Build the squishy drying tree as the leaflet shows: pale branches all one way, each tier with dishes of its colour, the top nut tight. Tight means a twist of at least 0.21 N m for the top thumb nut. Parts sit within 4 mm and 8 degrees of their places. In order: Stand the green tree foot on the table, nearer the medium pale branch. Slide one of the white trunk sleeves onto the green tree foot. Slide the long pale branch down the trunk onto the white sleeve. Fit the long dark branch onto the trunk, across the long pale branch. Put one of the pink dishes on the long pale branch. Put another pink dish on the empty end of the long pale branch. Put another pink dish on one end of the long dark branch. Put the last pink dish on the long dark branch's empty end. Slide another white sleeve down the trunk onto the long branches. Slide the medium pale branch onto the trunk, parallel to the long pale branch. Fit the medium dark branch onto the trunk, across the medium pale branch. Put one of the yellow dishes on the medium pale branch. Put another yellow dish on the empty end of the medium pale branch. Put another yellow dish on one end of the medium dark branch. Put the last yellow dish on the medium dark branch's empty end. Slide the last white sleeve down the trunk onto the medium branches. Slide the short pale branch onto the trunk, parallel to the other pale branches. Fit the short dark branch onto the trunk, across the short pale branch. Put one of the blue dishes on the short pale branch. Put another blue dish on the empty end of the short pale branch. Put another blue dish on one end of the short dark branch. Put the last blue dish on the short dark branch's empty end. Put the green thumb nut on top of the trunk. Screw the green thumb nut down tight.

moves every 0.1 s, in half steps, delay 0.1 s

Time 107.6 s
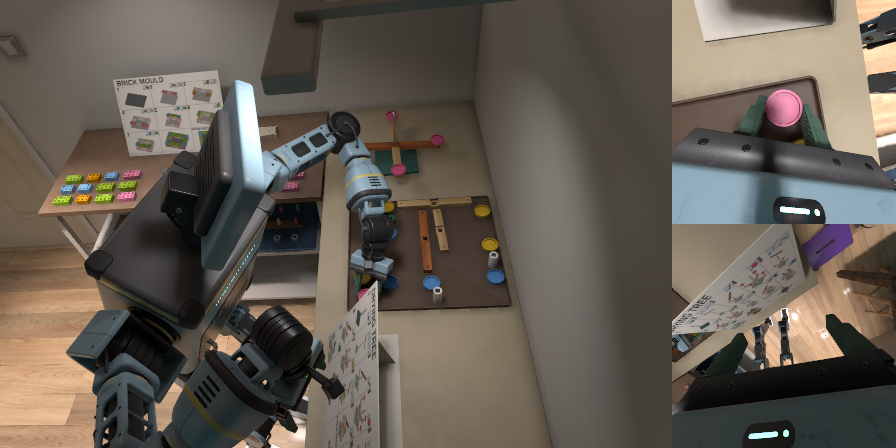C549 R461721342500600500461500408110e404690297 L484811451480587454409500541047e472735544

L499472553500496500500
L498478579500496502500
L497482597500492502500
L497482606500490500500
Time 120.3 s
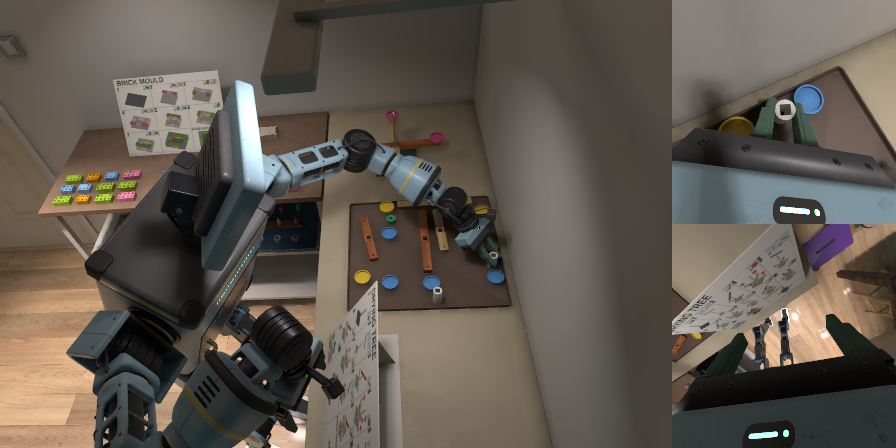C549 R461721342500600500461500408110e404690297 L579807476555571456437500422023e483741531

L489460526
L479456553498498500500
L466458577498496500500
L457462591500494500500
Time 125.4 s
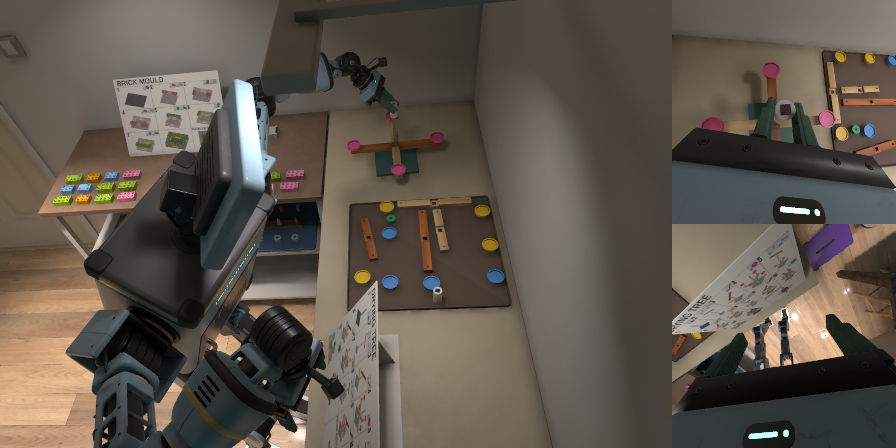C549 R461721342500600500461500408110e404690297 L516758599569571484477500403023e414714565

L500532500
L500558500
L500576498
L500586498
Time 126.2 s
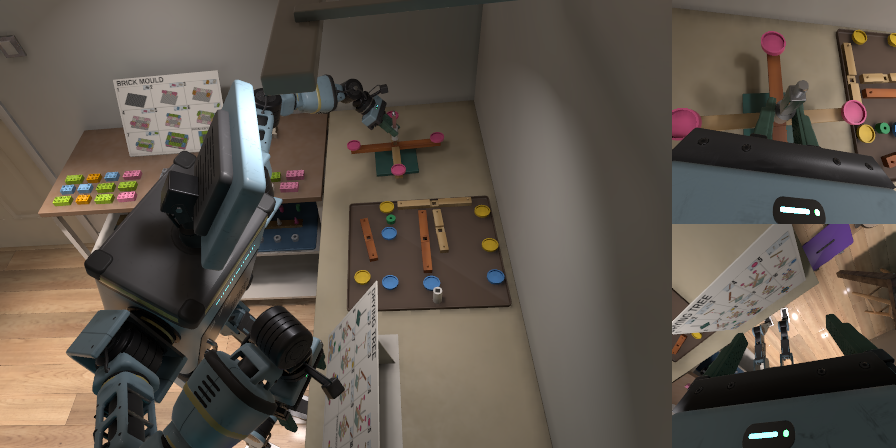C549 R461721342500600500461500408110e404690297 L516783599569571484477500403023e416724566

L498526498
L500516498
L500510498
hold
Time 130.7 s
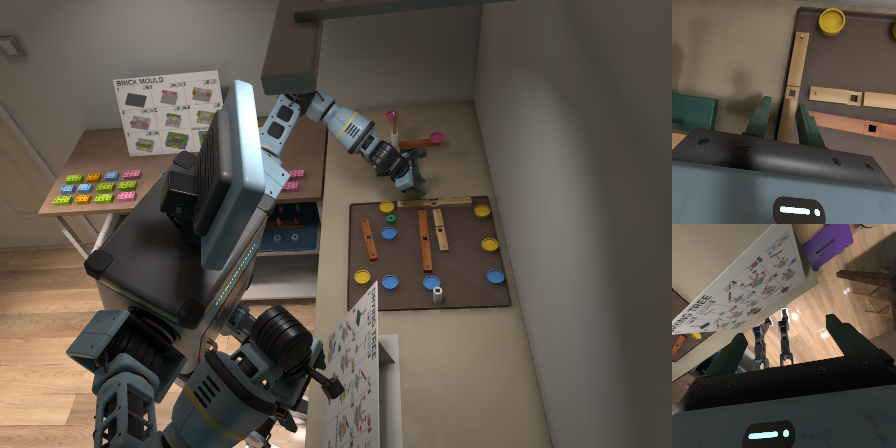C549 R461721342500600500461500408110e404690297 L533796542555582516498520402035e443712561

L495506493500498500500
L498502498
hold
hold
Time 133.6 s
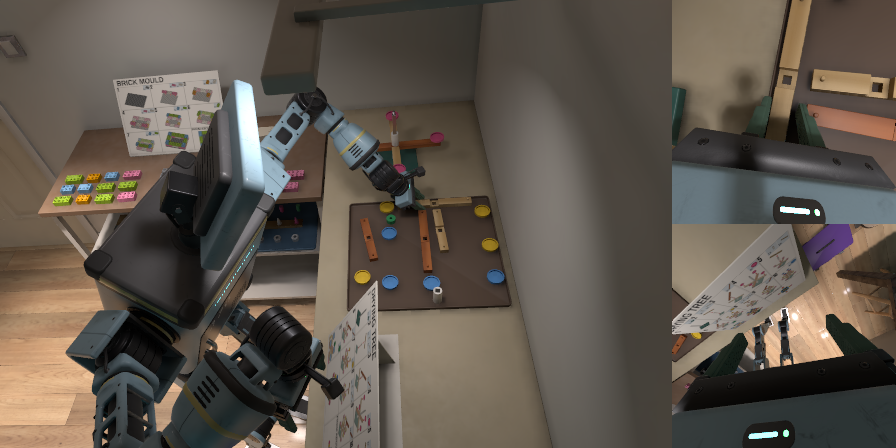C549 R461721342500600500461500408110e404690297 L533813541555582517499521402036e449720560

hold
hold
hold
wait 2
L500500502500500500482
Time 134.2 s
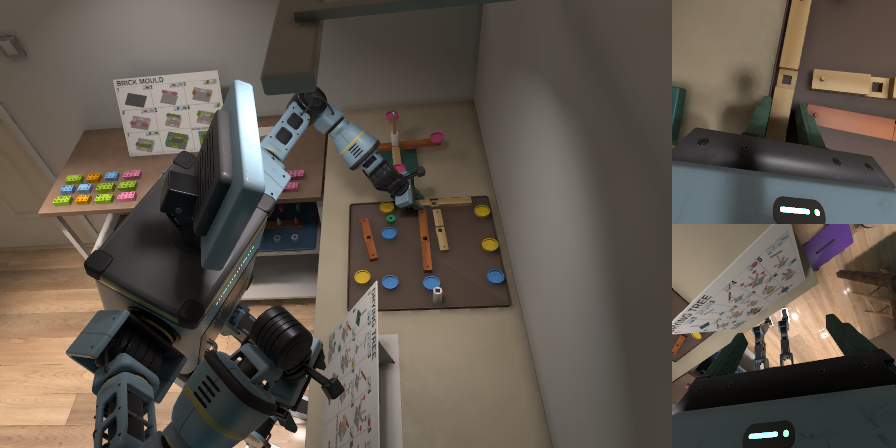C549 R461721342500600500461500408110e404690297 L533813541555582517499521402035e449720560

hold
hold
hold
hold
L500500500500500502492
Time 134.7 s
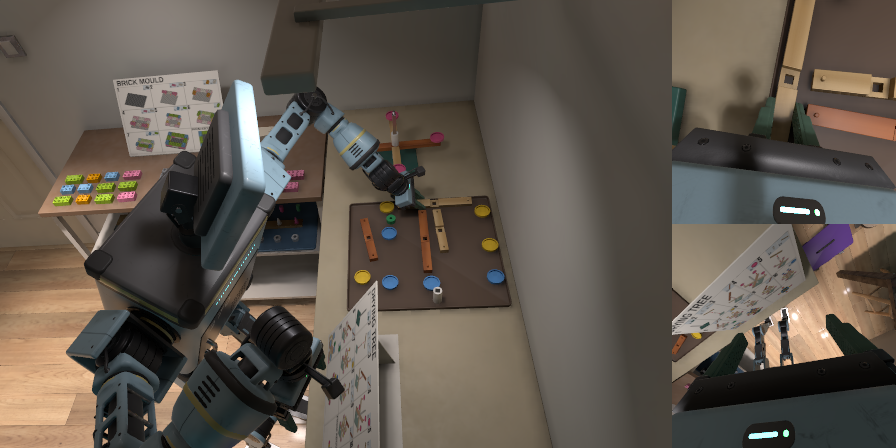C549 R461721342500600500461500408110e404690297 L533813541555582517499521402025e449720560

hold
hold
L500502500
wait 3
L500502500
hold
hold
L500488500
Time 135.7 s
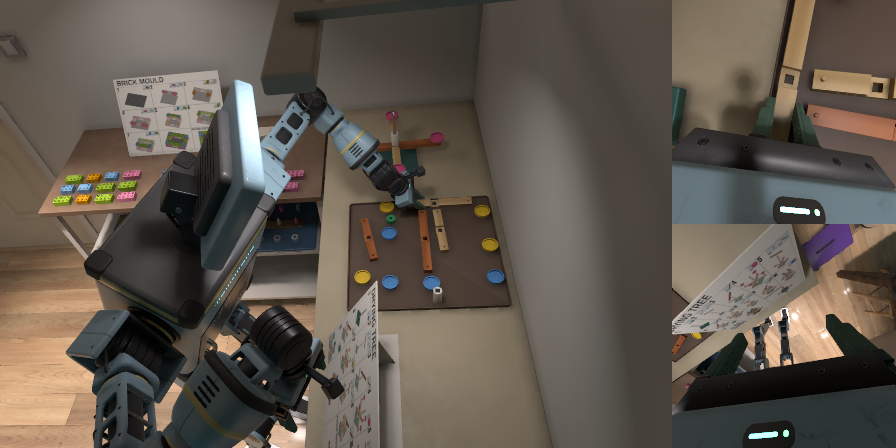C549 R461721342500600500461500408110e404690297 L533813541555582516499520402025e449720560

L500472500
L505454507500494500500
L507446514498486498500
L509446526498474500500
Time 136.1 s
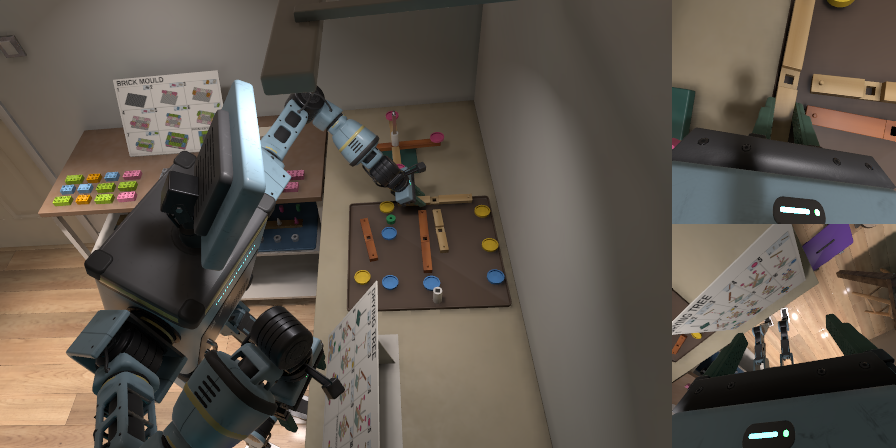C549 R461721342500600500461500408110e404690297 L533808541554582517500520402025e447717560

L511450535498466500500
L512454541496462499500
L509456545496462497500
L505456546496462497500
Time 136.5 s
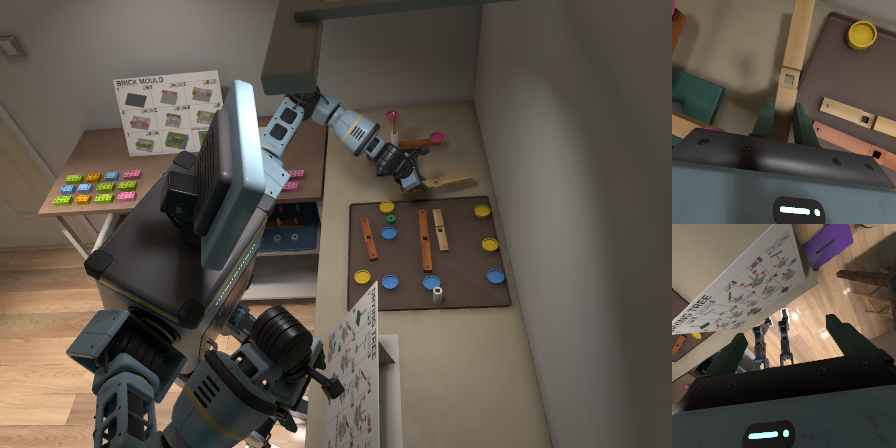C549 R461721342500600500461500408110e404690297 L535797549549583527523518404025e446715561

L503456546496462497500
L501458545496462497500
L501458547496462497500
L499456547496462497500
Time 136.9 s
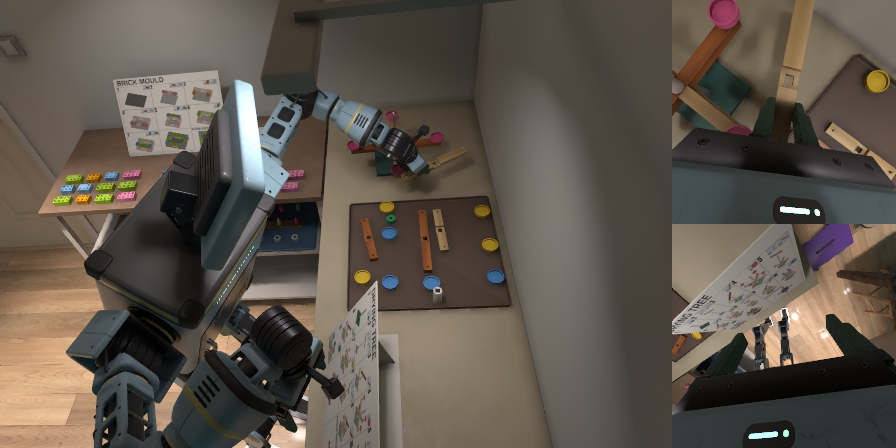C549 R461721342500600500461500408110e404690297 L536787559541583537550514414025e445714561

L495454546497462495500
L490454547499462496500
L488454549499462496500
L487454546497462495500
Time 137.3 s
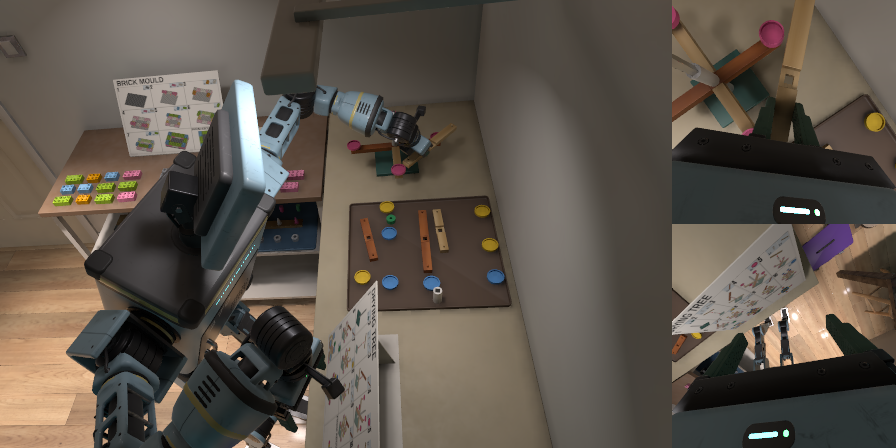C549 R461721342500600500461500408110e404690297 L535777569531583545572510432025e444713561

L485452546497462495500
L481454543499462496500
L479456543499462494500
L478456540501462494500e504510501
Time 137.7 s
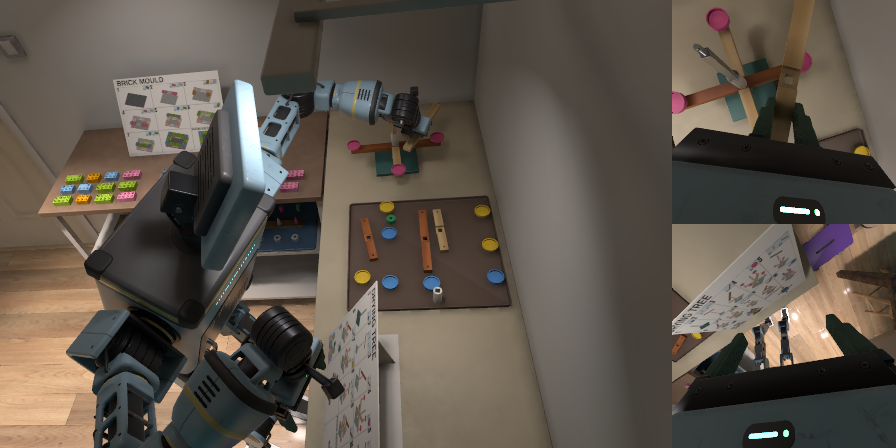C549 R461721342500600500461500408110e404690297 L531768579520584550589506455025e444712561

L476458536501462496500e502510500
L480464531501464496500
L480470529501466496500
L483476521500472498500
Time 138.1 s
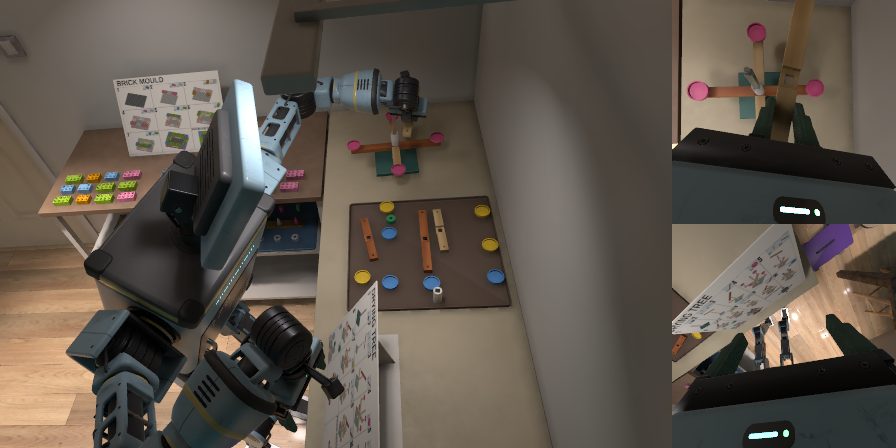C549 R461721342500600500461500408110e404690297 L526759587508584554598502482025e444713561

L487480516500478498500
L490486510500484498500
L493492507500490498500
L497496504502494500500
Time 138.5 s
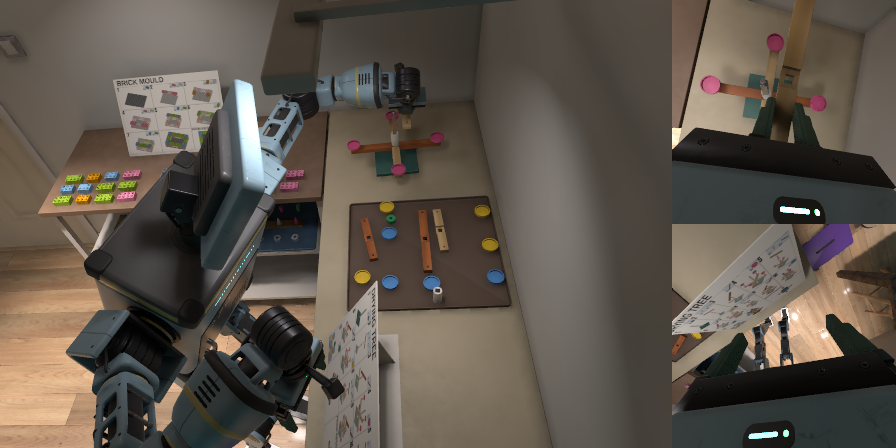C549 R461721342500600500461500408110e404690297 L523755590500584554600500500025e446714561

hold
hold
hold
hold
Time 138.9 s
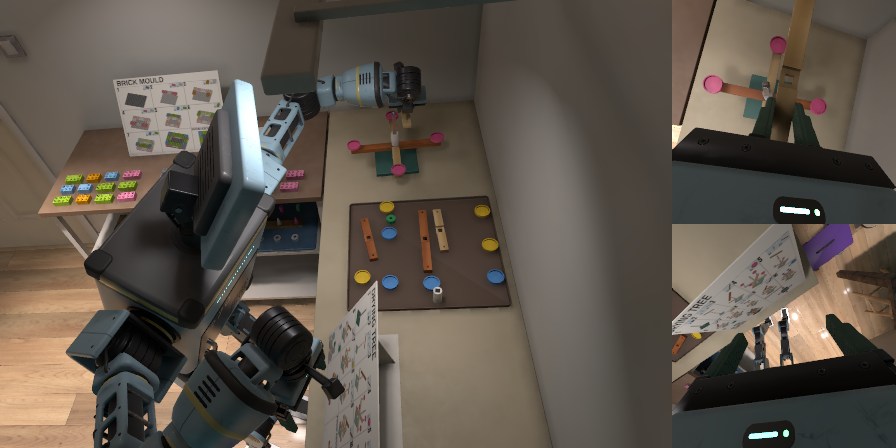C549 R461721342500600500461500408110e404690297 L522754591498584555600500502025e446714560

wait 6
L500498500
hold
L500498500
hold
hold
L488500498
L474500497
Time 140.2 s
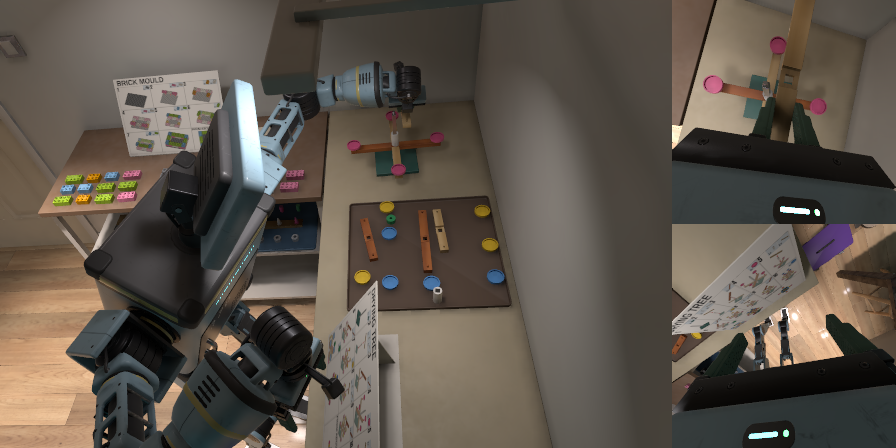C549 R461721342500600500461500408110e404690297 L522754591498584555600501502025e446714560

L464504497498500498500
L460510496
L472520496
L488528498
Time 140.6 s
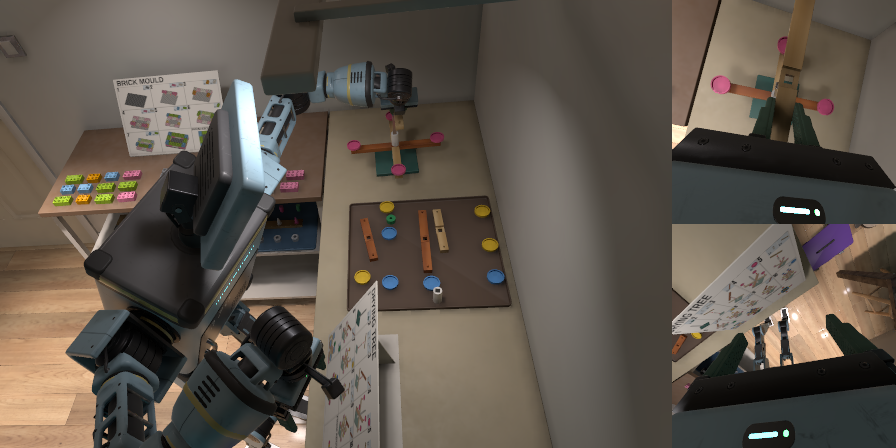C549 R461721342500600500461500408110e404690297 L515755590500584555600499502025e439709562

L498528500
L500522500
L500518500
L500516500
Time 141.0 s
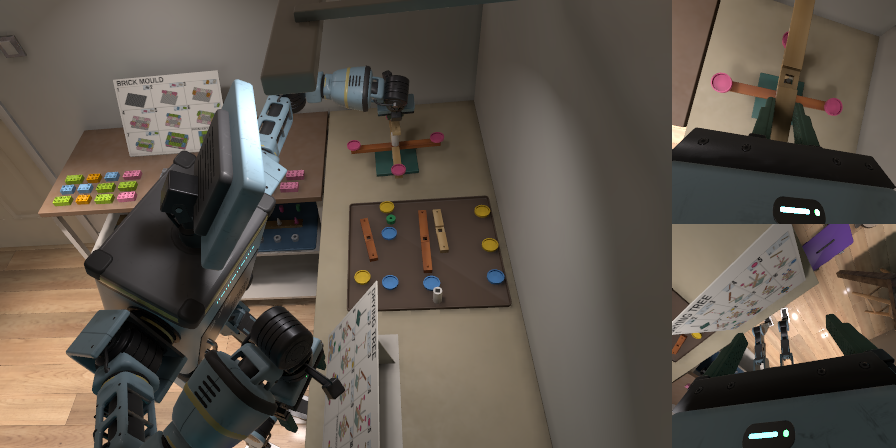C549 R461721342500600500461500408110e404690297 L514760590499584554600500502025e438709562

L500516500
L500516500
L500510500
hold
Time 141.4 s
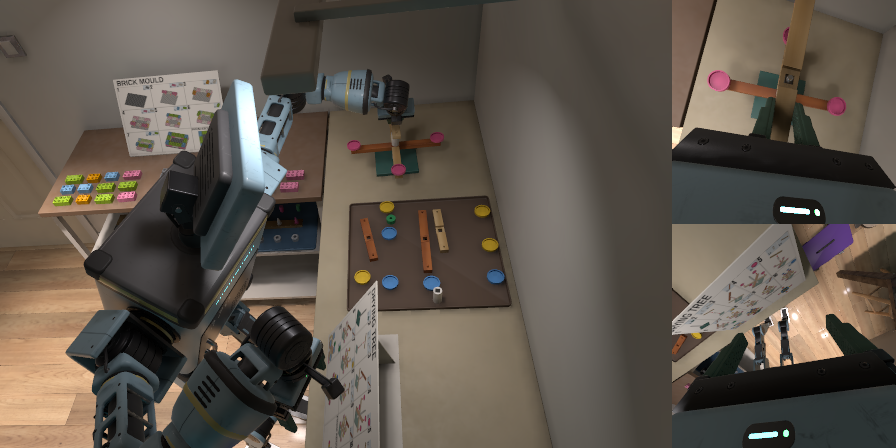C549 R461721342500600500461500408110e404690297 L514764590499584554600499502025e438709562

hold
L500514500
L500532500
L500552500
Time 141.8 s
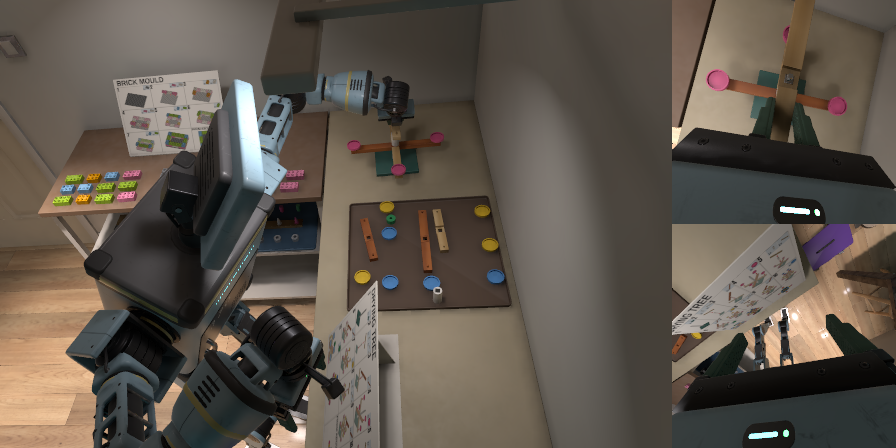C549 R461721342500600500461500408110e404690297 L514766590499584554600499502025e438709562

L498564500
L498560500
L498546500
L500532500
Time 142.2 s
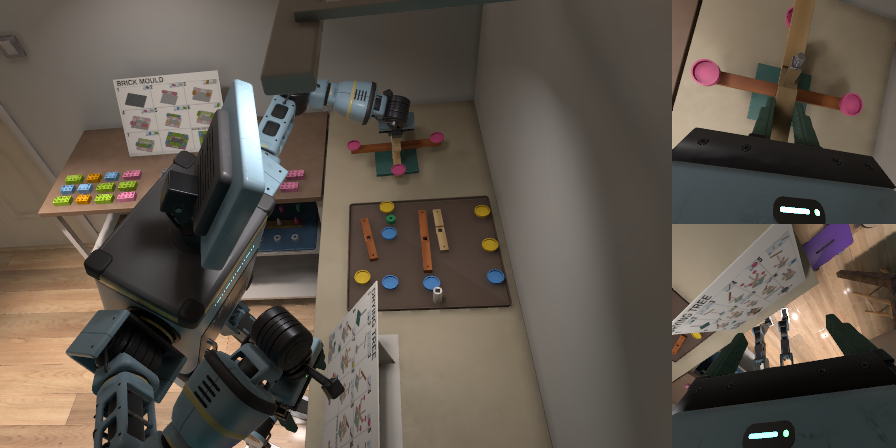C549 R461721342500600500461500408110e404690297 L514778590499584554600499502025e440711562

L500520500
L500510500
L498508500
hold
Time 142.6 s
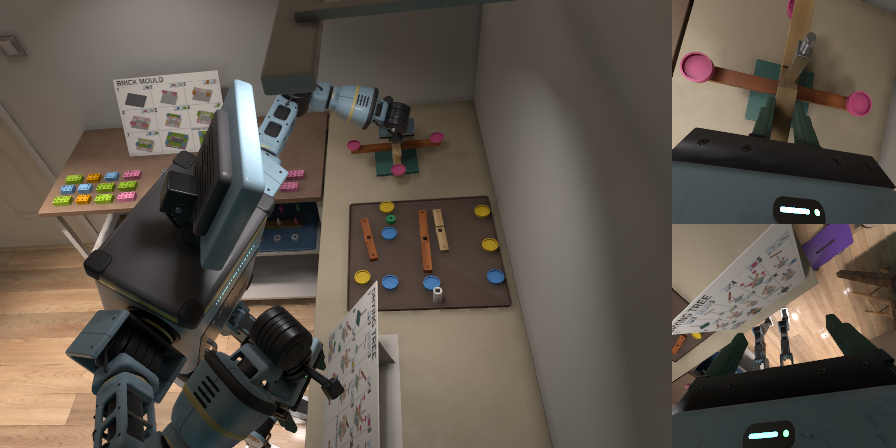C549 R461721342500600500461500408110e404690297 L514782590500584555600499502025e442712562

hold
L500500500500500500500
hold
hold
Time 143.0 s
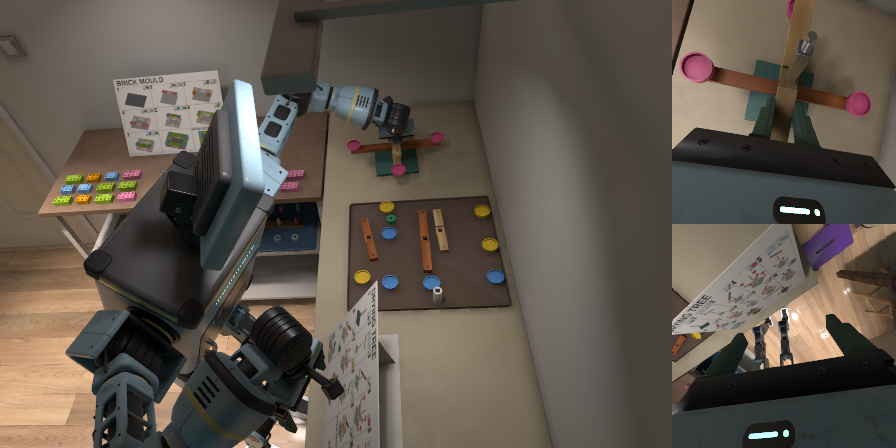C549 R461721342500600500461500408110e404690297 L514782590500583556600499502025e442712562

hold
L500502502500500500515
L500504502
L500506500498500502500
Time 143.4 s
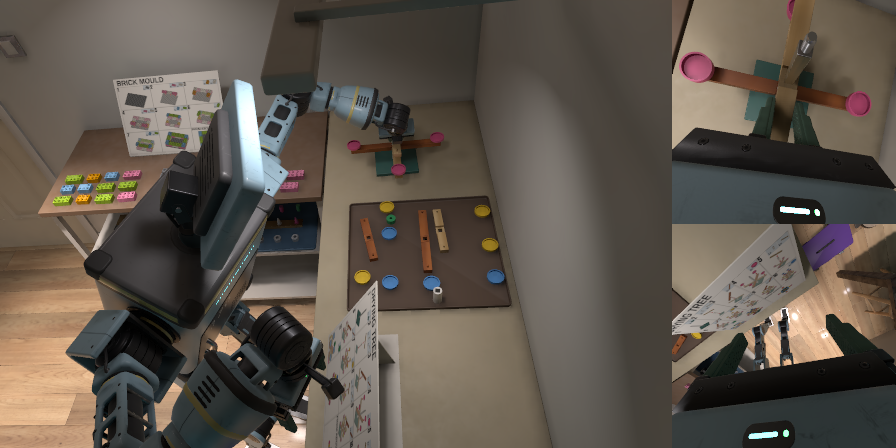C549 R461721342500600500461500408110e404690297 L514783590500583556600499502032e441712562

L500504500
hold
hold
hold
L500488492
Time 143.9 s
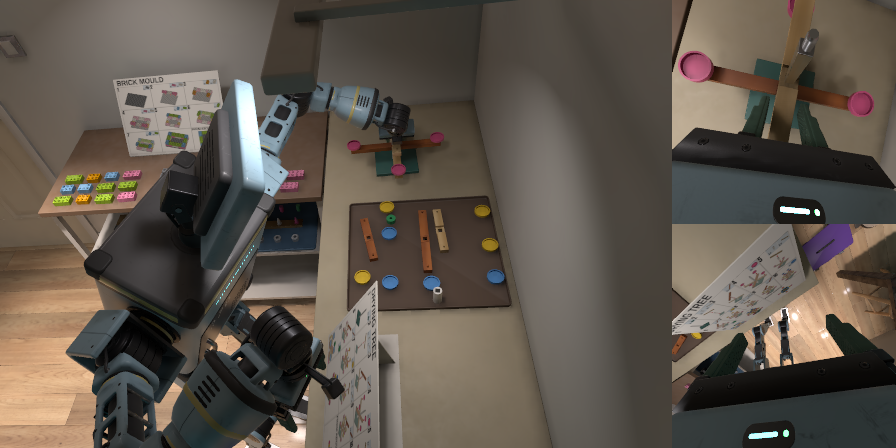C549 R461721342500600500461500408110e404690297 L514783590499584555600499502040e442712562

L500476480
L504464460
L511460437498502502500
L520472412496504501500
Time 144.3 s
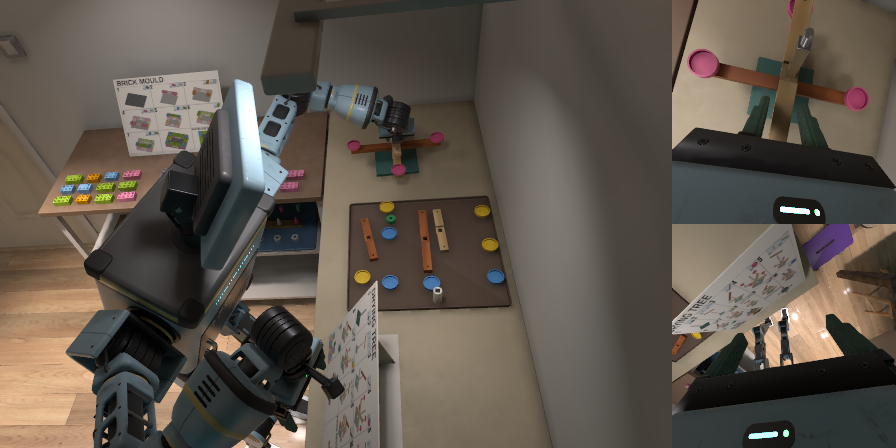C549 R461721342500600500461500408110e404690297 L514779585500584555600499502040e441711562

L529492398494508501500
L536506393494510501500
L538514393492510500500
L540520394490510500500
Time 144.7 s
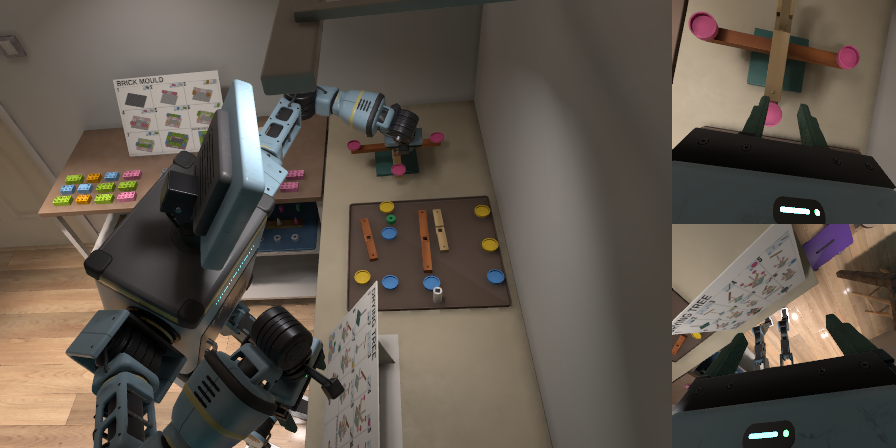C549 R461721342500600500461500408110e404690297 L520775564502586551600500497040e447715560

L540524394490512500500
L540528394489512502500
L538530395491510502500
L531532396494506501500
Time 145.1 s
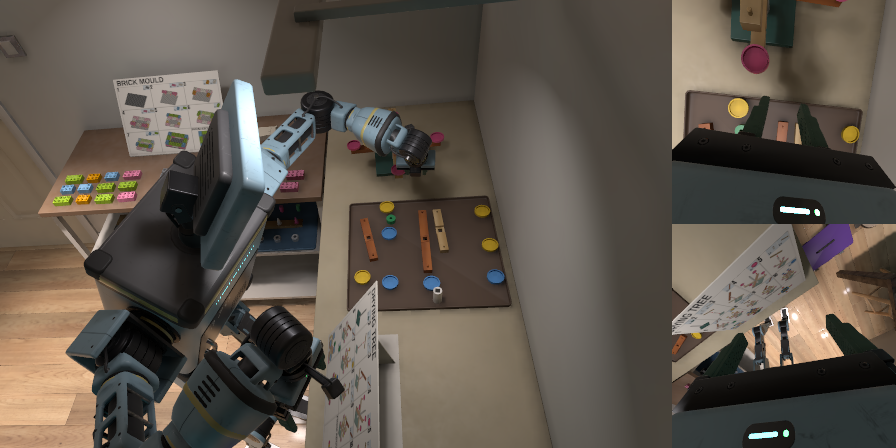C549 R461721342500600500461500408110e404690297 L528780541505590544599500488040e459725555

L525534397496504499500e556544454
L517536397502500498500e555542448
L509538398506496499500
L499540404509492498500
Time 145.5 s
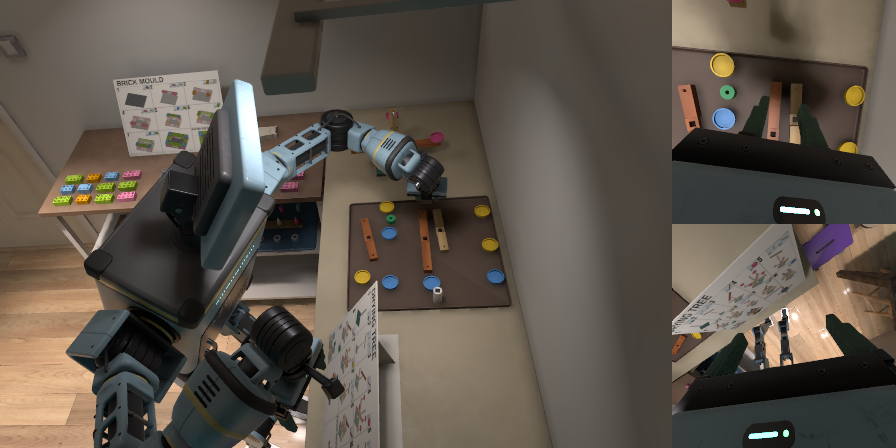C549 R461721342500600500461500408110e404690297 L534788519506590542599500486040e471736545

L493540413513490498500
L488534428513488498500e540528443
L487526444513488498500e534508454
L487518463511492498500e523500466
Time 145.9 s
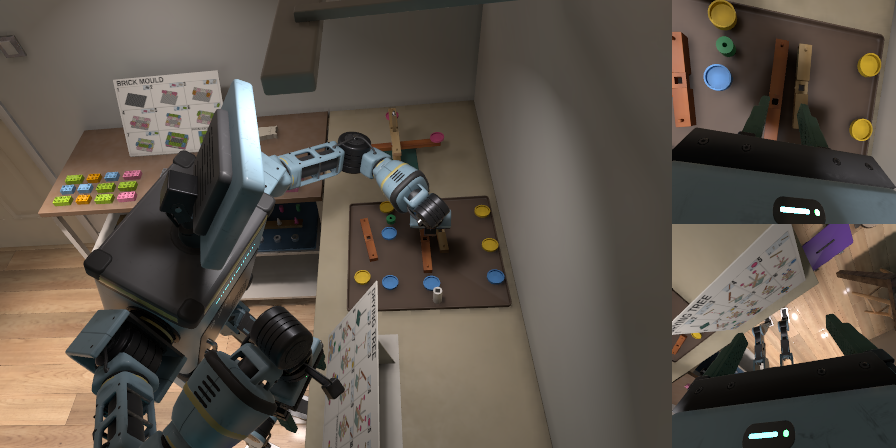C549 R461721342500600500461500408110e404690297 L533796500503587550600500493040e481745531

L493512476506494499500e515500477
L496506489
hold
L498500500500500500500
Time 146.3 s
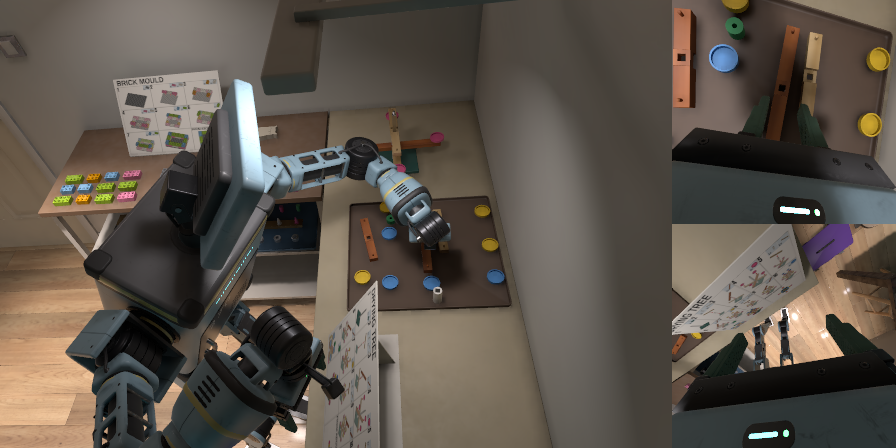C549 R461721342500600500461500408110e404690297 L531799494501584555600500498040e485745526

hold
hold
hold
hold
L500514500
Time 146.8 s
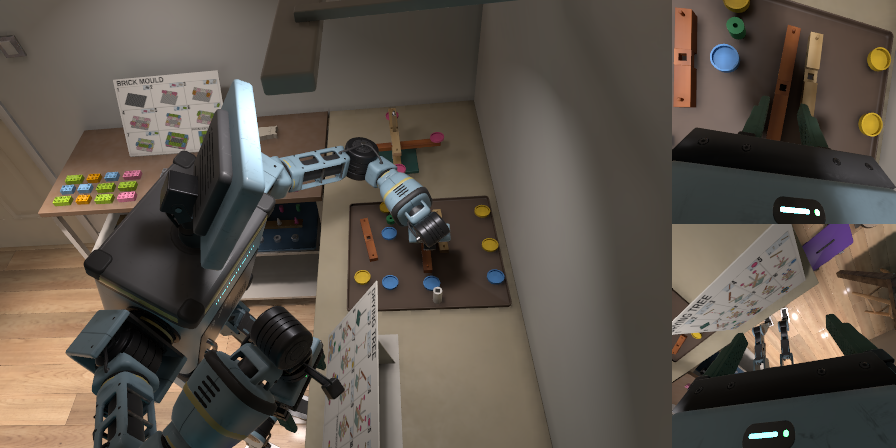C549 R461721342500600500461500408110e404690297 L531799493501584555600500498040e485745526

L498532500500498500500
L496548499
L498556500
L498550500
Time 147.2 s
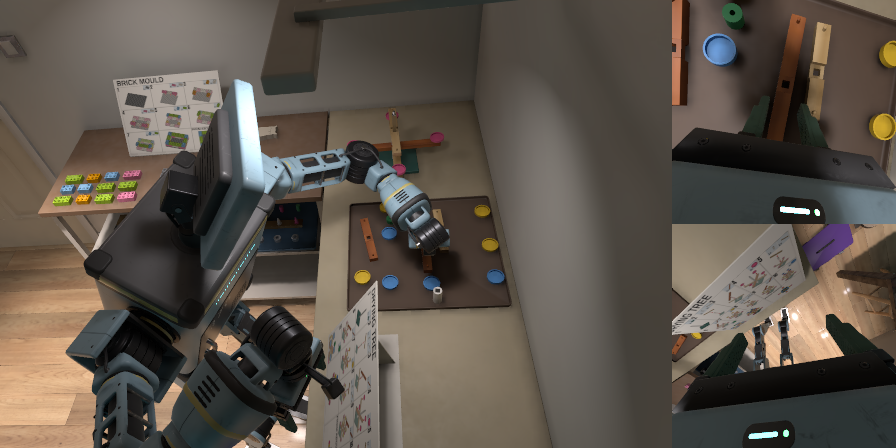C549 R461721342500600500461500408110e404690297 L530807494500584555600500499040e485748525

L500534500
L500518500
L500508500
hold
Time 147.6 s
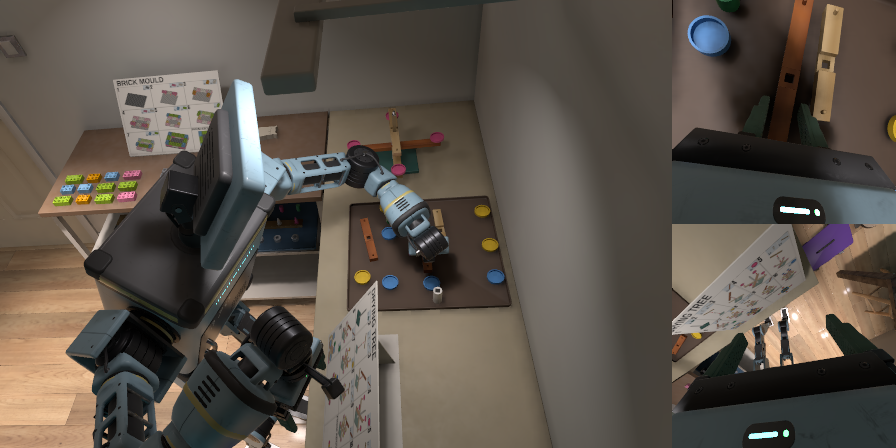C549 R461721342500600500461500408110e404690297 L530813493500584555600500499040e484751523

hold
L500500500500500500477
hold
hold
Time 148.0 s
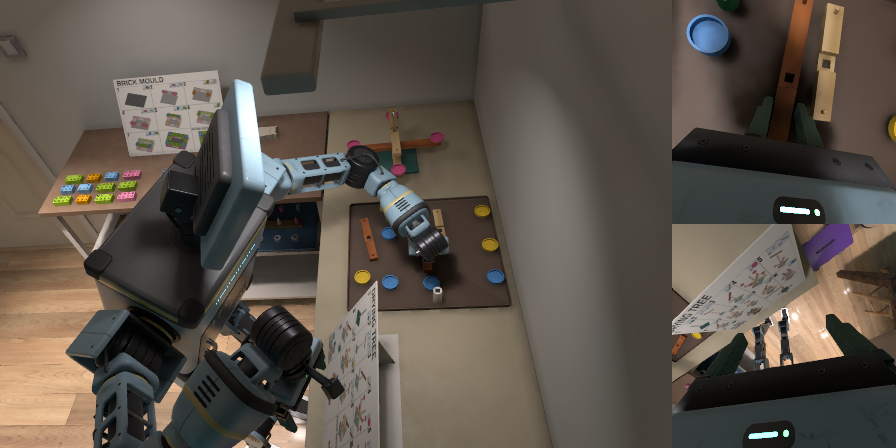C549 R461721342500600500461500408110e404690297 L530814494500584555600500499026e484751523

hold
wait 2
L500486500
L500472500
L502460509500504500500
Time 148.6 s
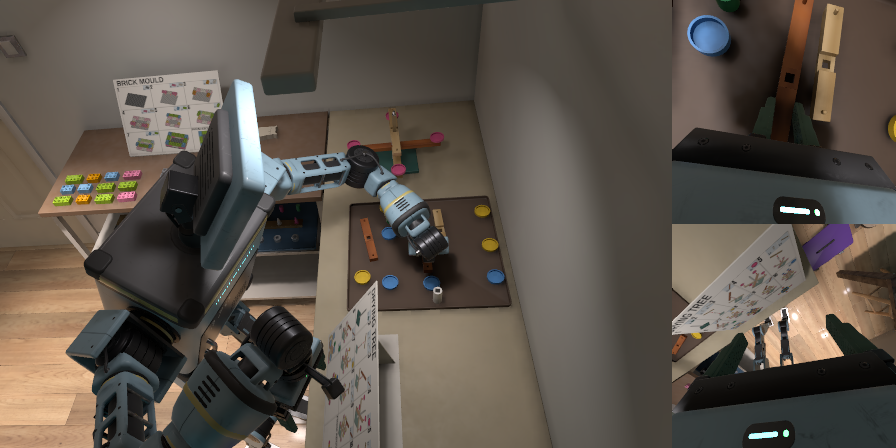C549 R461721342500600500461500408110e404690297 L530813494500584555600500499025e484751524

L505452524500510500500
L512444549500520502500
L516438573500530502500
L515436585498534502500
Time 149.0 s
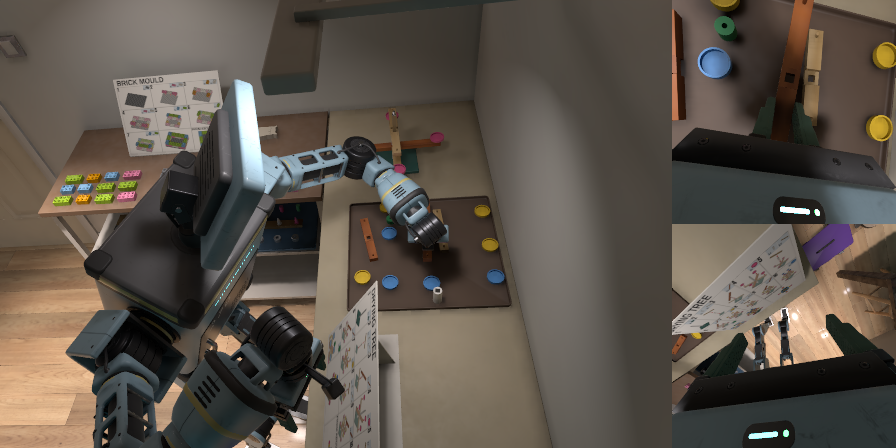C549 R461721342500600500461500408110e404690297 L532802499505584554600500491025e482745530

L512438590498536502500
L512440592498538502500
L510442592500538500500
L506444593500538500500
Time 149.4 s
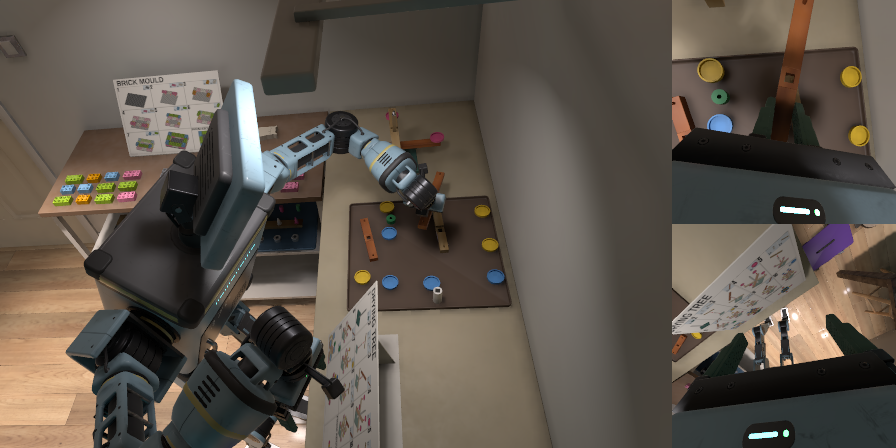C549 R461721342500600500461500408110e404690297 L535789518519585549593500464025e471733546

L504444593500538502500
L499444594498538502500
L495446593498538500500
L491448594500538500500e412454533
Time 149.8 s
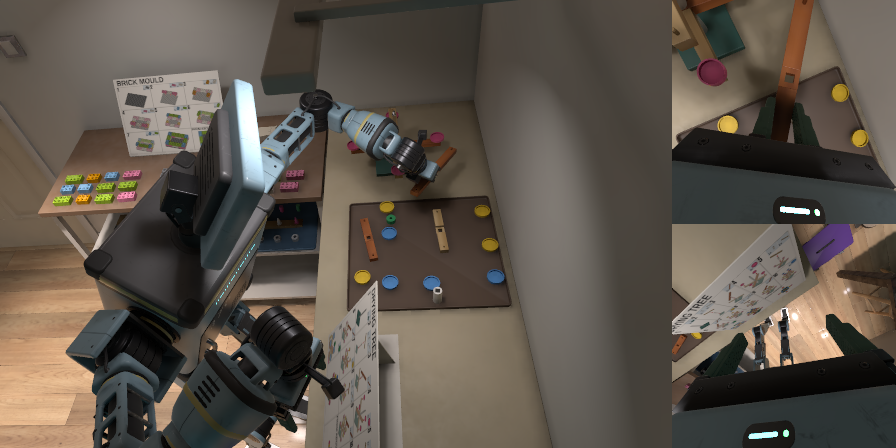C549 R461721342500600500461500408110e404690297 L536776539532585542579500439025e454722558

L487448593500538502500e415464526
L481450592500538502500e416468520
L475452593500538500500e418470514
L466458589500538500500e423478509
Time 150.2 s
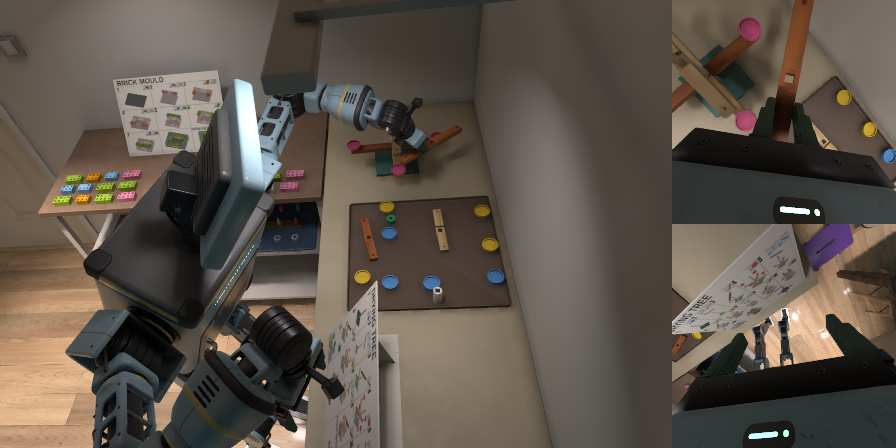C549 R461721342500600500461500408110e404690297 L533765559543585530558500419025e435713563

L458460585500540500500e427484506
L449466581500540500500e426494503
L440476576500538500500
L436488563500536498500
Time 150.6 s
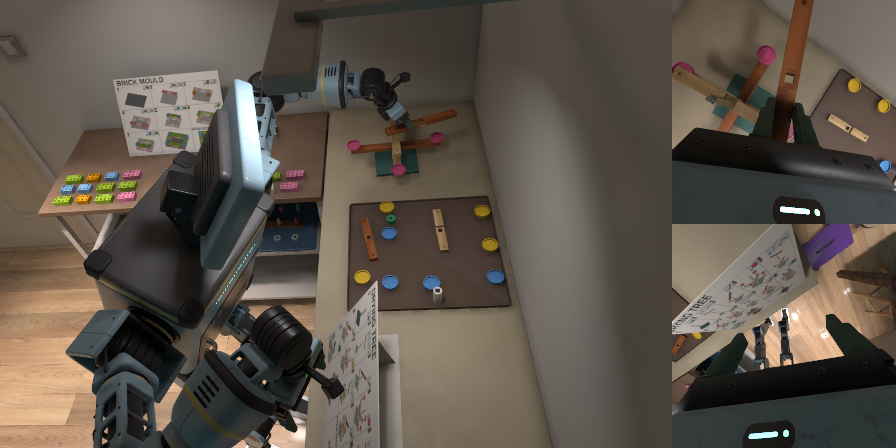C549 R461721342500600500461500408110e404690297 L524756578550585517532500405025e419709565

L437496548500532498500
L445504532500526500500
L453510521500520500500e467522500
L469508512500512500500e476518499
